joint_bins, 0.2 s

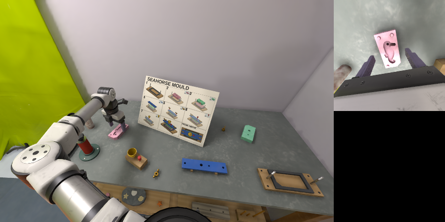R joints -78 91 96 75 88 85 17, 706 398 49, -1 1 -100, -25 -97 -1, 84. Torso joints 601. Base. Camera 252 16 621, 74 15 -66, 20 -98 0

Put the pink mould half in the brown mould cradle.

128 124 132 128 131 123 128 195 128 128 128 128
